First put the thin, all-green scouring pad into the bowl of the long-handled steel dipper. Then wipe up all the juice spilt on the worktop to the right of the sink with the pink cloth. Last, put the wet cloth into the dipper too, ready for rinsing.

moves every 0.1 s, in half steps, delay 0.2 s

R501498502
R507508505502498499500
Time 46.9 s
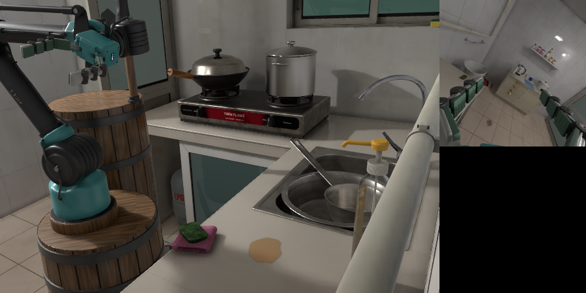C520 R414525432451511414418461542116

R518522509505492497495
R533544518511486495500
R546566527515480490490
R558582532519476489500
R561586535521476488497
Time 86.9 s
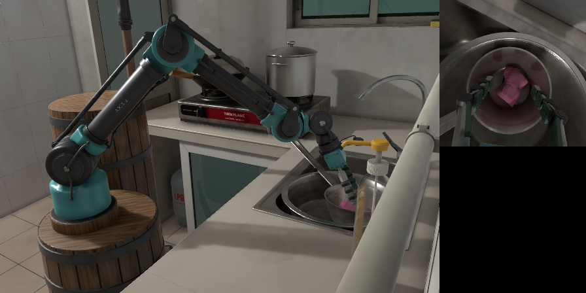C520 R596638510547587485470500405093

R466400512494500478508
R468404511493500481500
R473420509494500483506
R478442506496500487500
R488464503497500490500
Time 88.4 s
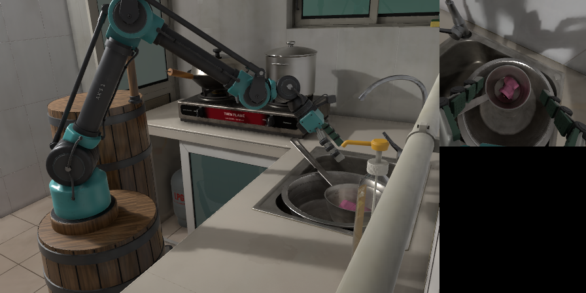C520 R586610513564574480470500405116

hold
hold
hold
hold
hold
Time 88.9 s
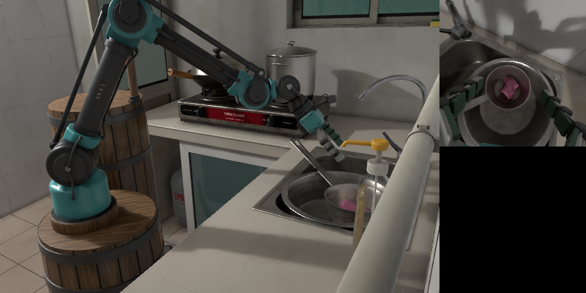C520 R586610513564574480470500405116

hold
hold
hold
hold
hold
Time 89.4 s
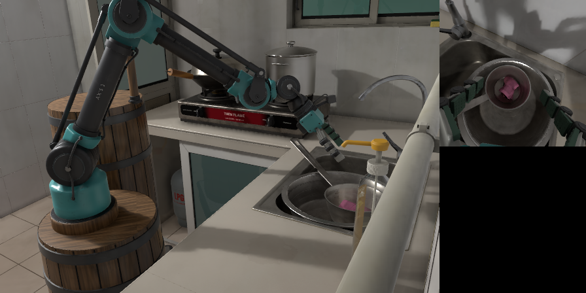C520 R586610513564574480470500405116

hold
hold
hold
hold
hold
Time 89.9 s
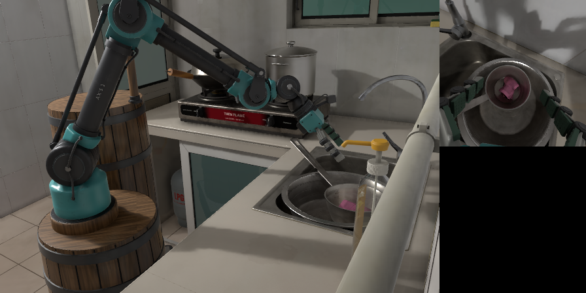C520 R586610513564574480470500405116

done
